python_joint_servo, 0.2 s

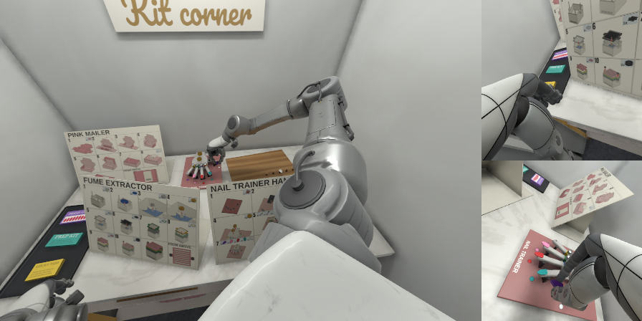R joints 52 91 -85 89 -44 25 125, 570 -482 114, -1 0 -100, 85 52 0, 1, tips 16 38 134, 18 62 135, 7 49 68, -11 46 61. L joints 13 9 -33 138 -9 -114 34, 469 134 133, 0 0 -100, -100 0 0, 104, tips 9 10 133, 25 -112 135, 6 -113 135, -11 -113 131. Torso joints 794. Base. Head -53 41. Camera 105 -70 660, 45 -60 -66, -80 -61 0
right.servo_j([0.900, 1.595, -1.485, 1.560, -0.763, 0.431, 2.186])
right.gripper.move(0.001)
right.move_thumb(0.016, 0.038, 0.134)
right.move_index(0.018, 0.062, 0.135)
right.move_middle(0.007, 0.049, 0.068)
right.move_ring(-0.011, 0.046, 0.061)
left.servo_j([0.228, 0.157, -0.584, 2.413, -0.153, -1.987, 0.591])
left.gripper.move(0.104)
left.move_thumb(0.009, 0.010, 0.133)
left.move_index(0.025, -0.112, 0.135)
left.move_middle(0.006, -0.113, 0.135)
left.move_ring(-0.011, -0.113, 0.131)
torso.move(0.794)
base.move(0.000, 0.000, 0.000)
head.move(-0.919, 0.720)

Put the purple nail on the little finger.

right.servo_j([1.082, 1.498, -1.617, 1.519, -0.948, 0.391, 2.485])
right.gripper.move(0.000)
right.move_thumb(0.016, 0.048, 0.131)
right.move_index(0.019, 0.052, 0.131)
right.move_ring(-0.011, 0.046, 0.060)
left.servo_j([0.227, 0.157, -0.583, 2.414, -0.152, -1.988, 0.591])
head.move(-0.917, 0.721)
